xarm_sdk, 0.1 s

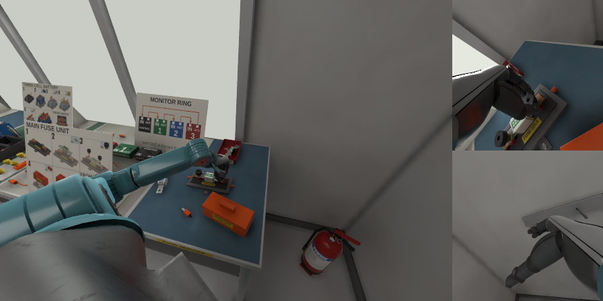R 522 -306 358, 84 31 -44, 34 -94 -1, 96, tips 15 -12 123, 21 106 124, 4 106 125. L 444 401 57, 0 0 -100, -97 -25 0, 18, tips 16 -28 124, 22 -60 125, 5 -62 125. Base. Head 44 38. Camera 118 60 562, 57 55 -61, 69 -72 0
right.set_servo_cartesian([522.0, -305.9, 357.9, -179.3, -64.0, 19.4])
right.set_gripper_position(850)
right.move_thumb(15.0, -12.0, 123.1)
right.move_index(21.2, 105.6, 124.3)
right.move_middle(4.0, 106.3, 125.3)
left.set_servo_cartesian([444.2, 401.4, 56.6, -179.9, 0.2, -75.3])
left.set_gripper_position(156)
left.move_thumb(16.5, -28.4, 123.8)
left.move_index(21.5, -60.4, 124.8)
left.move_middle(4.7, -61.6, 124.9)
base.move(0.0, 0.0, 0.0)
head.move(43.9, 37.9)

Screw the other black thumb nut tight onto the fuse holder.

right.set_servo_cartesian([521.9, -305.6, 357.9, -179.3, -64.0, 19.5])
left.set_servo_cartesian([444.3, 402.8, 56.6, -179.9, 0.2, -89.8])
left.set_gripper_position(22)
left.move_thumb(17.9, -57.1, 112.7)
left.move_index(20.3, -42.7, 117.5)
left.move_middle(4.9, -52.5, 121.3)
